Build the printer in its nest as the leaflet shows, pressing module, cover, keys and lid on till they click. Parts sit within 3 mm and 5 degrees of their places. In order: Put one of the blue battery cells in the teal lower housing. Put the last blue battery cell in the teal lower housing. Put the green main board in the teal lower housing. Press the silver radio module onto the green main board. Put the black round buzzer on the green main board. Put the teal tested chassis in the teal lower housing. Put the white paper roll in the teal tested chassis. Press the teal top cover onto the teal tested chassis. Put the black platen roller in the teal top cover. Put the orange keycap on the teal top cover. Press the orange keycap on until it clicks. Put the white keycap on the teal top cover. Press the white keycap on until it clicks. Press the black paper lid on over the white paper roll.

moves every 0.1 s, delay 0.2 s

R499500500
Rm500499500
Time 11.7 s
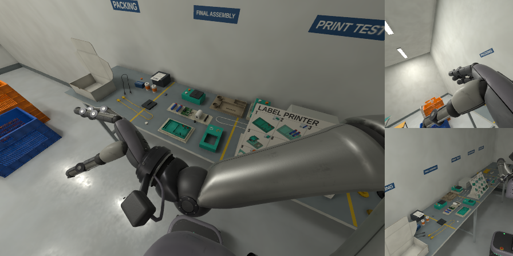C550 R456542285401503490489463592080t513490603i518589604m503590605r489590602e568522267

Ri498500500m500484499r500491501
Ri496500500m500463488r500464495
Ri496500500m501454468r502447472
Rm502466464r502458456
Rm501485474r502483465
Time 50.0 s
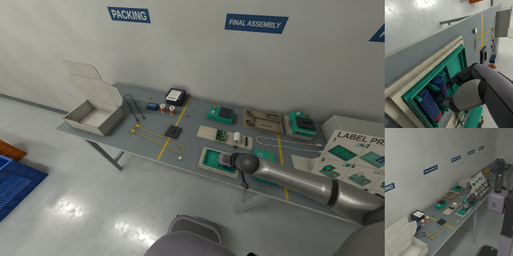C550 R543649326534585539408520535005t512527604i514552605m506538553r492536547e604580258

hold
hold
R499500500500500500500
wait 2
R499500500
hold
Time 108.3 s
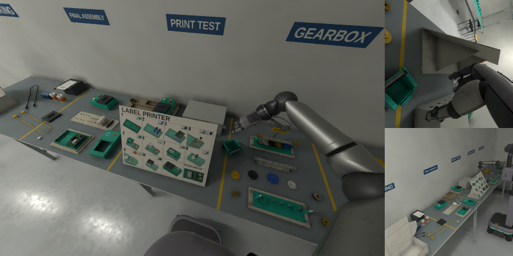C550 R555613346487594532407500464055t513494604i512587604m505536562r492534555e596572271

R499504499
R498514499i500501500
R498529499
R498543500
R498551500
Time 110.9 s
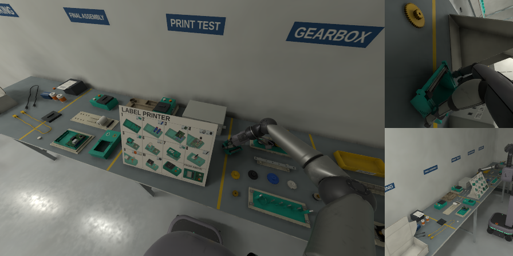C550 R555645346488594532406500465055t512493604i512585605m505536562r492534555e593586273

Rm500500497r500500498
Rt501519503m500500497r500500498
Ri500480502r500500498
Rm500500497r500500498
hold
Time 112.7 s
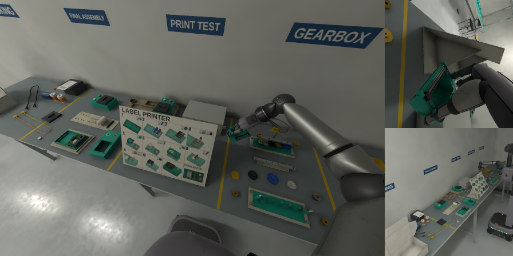C550 R554608346488594532406500465053t512494605i513582606m505538552r492536546e595570271

R498422500e487469509
R498423499e484468509
R498425499e480466511
R498431499e477467512
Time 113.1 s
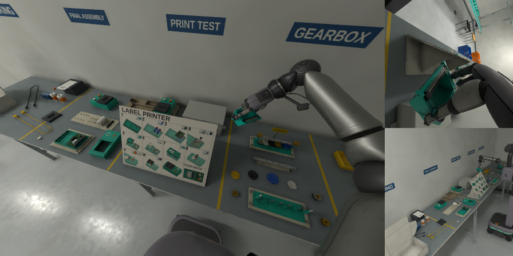C550 R554580346488594532406500465053t512494605i513582606m505538552r492536546e591559273

R498443499e478473510
R498459499
R499475499
Rt502520503i500480502
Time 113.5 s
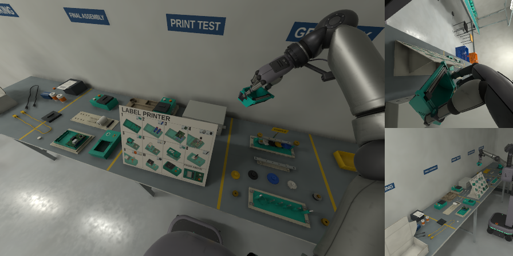C550 R554561346488594532406500465053t512494605i513582606m505538552r492536546e586550276

hold
hold
hold
hold
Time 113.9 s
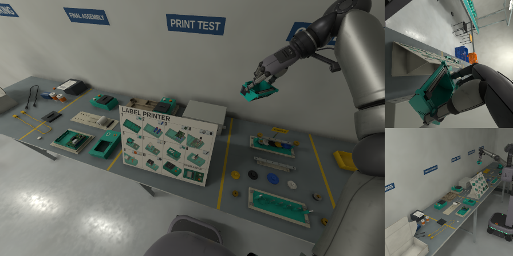C550 R554556346488594532406500465053t514494605i512582606m505538552r492536546e583547277

hold
R498500500t499520503
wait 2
R498499499
hold
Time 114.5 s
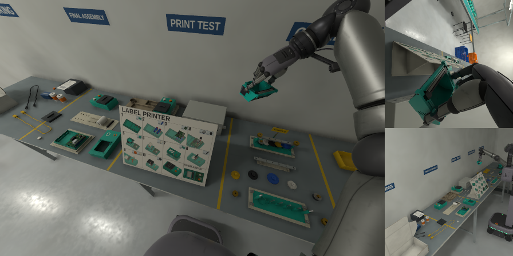C550 R554557346488594532406500465053t513494605i512582606m505538552r492536546e583547277

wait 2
B500504501
B500511503
B499518506
B499525508
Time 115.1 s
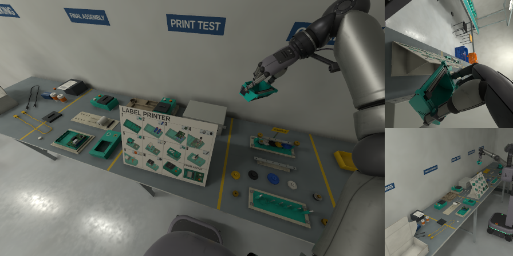C550 R554557346488594532406500465053t513494605i512582606m505538552r492536546e582547278

B499532510
B499539512
B499544515
B498550516
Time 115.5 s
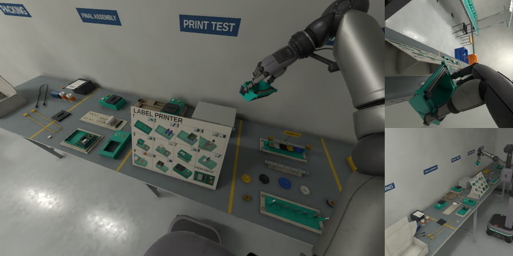C550 R554557346488594532406500465053t513494605i512582606m505538552r492536546e582547278

Rt498520503 B498555518
B498560519
B498563520
B497567521
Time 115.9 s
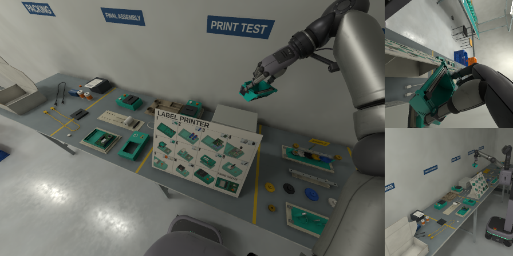C550 R554557346488594532406500465053t512494604i512582606m505538552r492536546e582547278

B497569522
Rt501520503 B497571523
B497573524
B497574524
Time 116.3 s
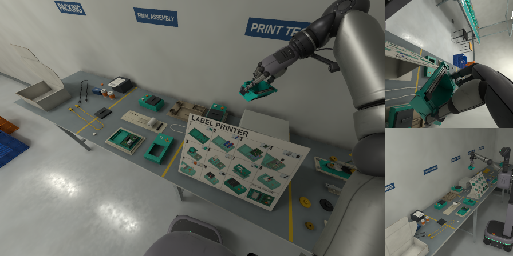C550 R554557346488594532406500465053t512494604i512583606m505538552r492536546e583547277

B497574524
B497572523
B497571523
B497569522
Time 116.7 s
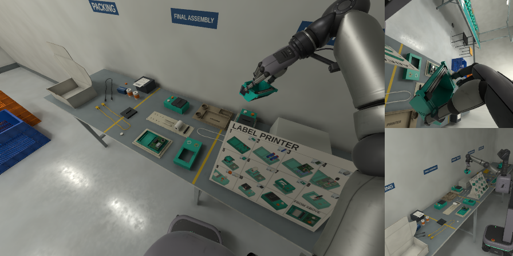C550 R554557346488594532406500465053t512494605i512583606m505538552r492536546e583547277

B497566521
B498562520
B498558519
B498553517
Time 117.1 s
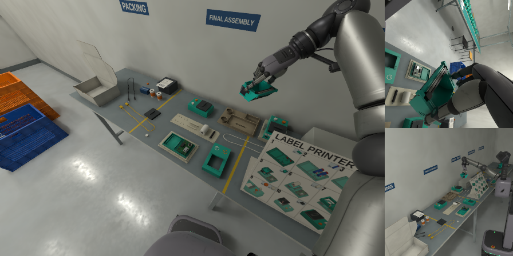C550 R554557346488594532406500465053t512494605i512583606m505538552r492536546e587547276

B498548515
B499543514
B499537512
B499530509
